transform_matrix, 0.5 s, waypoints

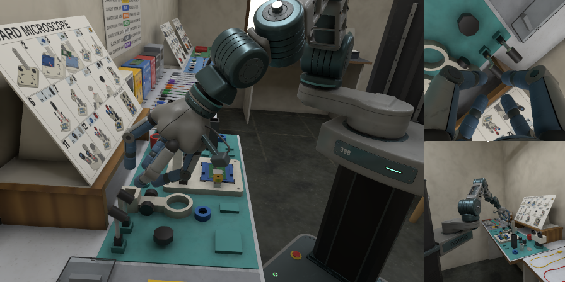R 625 -201 923, 41 -40 -82, 59 -57 57, 36, tips 0 -28 158, 28 0 158, 0 28 158, -28 0 157. Base. Camera 868 204 1215, -64 -63 -43, -72 69 7
matrix: 0.696 0.590 0.409 0.625 0.718 -0.570 -0.400 -0.201 -0.003 0.572 -0.820 0.923; gripper: 0.036; thumb: 0.000 -0.028 0.158; index: 0.028 0.000 0.158; middle: 0.000 0.028 0.158; ring: -0.028 0.000 0.157
base: 0.000 0.000 0.000

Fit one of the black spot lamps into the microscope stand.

matrix: 0.696 0.589 0.411 0.650 0.718 -0.570 -0.400 -0.226 -0.001 0.573 -0.820 0.872; gripper: 0.037; ring: -0.028 0.000 0.158
